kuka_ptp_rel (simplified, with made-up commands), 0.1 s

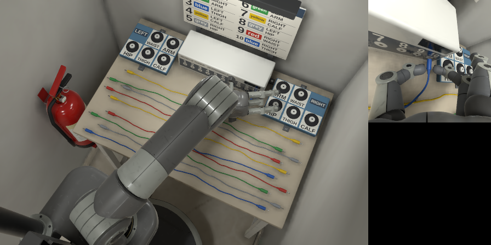R joints 17 66 14 106 36 -54 44, 730 -118 47, 72 -28 -63, 10 -86 50, 14, tips 0 -21 159, 30 102 173, 0 17 161, -30 102 173. Torso joints 946. Base. Camera 61 -271 1470, 29 21 -93, 52 -85 -3

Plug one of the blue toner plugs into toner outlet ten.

PTP_REL {A1 0.44, A2 0.41, A3 0.13, A4 0.07, A5 -0.65, A6 -0.84, A7 0.75}
GRIP(13.6)
SET_thumb({thumb_x 0.0, thumb_y 3.1, thumb_z -0.1})
SET_index({index_x 0.0, index_y 4.9, index_z -4.3})
SET_middle({middle_x 0.0, middle_y -3.1, middle_z -0.4})
SET_ring({ring_x 0.0, ring_y 6.5, ring_z -5.1})
